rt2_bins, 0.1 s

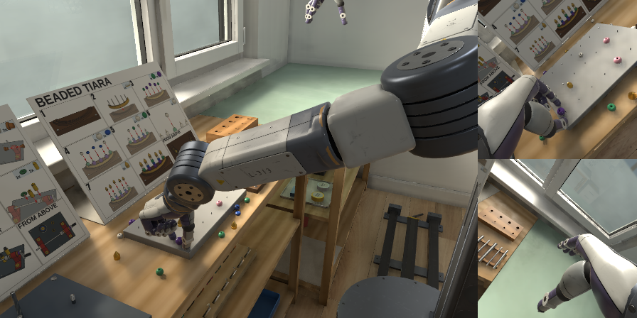R 431 -281 356, 0 0 -100, 100 0 0, 96, tips 15 -12 123, 21 106 124, 4 106 125, -13 107 122, -28 104 102. L 472 519 33, -3 -10 -99, -97 26 0, 13, tips 15 -28 125, 15 -67 126, 6 -44 74, -10 -40 66, -21 -39 59. Base. Camera 113 969 475, 41 -80 -44, -89 -45 -1

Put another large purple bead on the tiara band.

0 128 128 128 128 128 128 0 128 128 128 128 128 128 128 128 128 128 128 128 128 128 128 128 128 128 128 128 128 246 128 128 128 128 128 128 128 128 128 128 128 128 128 128 128 128 128 128
